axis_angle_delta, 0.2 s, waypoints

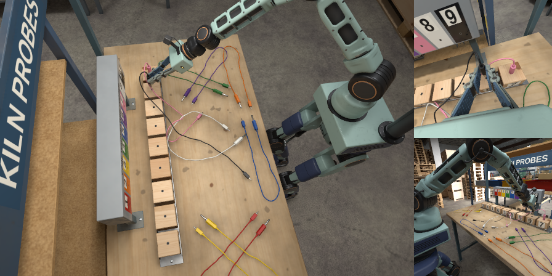R 737 -252 153, 77 0 -64, 0 -100 0, 16. Base. Camera 664 421 1008, -10 -40 -91, -99 16 4

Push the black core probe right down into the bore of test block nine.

position: 0.0 0.0 -0.6; rotation: 0.87 -0.19 0.46 0.2; gripper: 0.0
base: 0.0 0.0 0.0
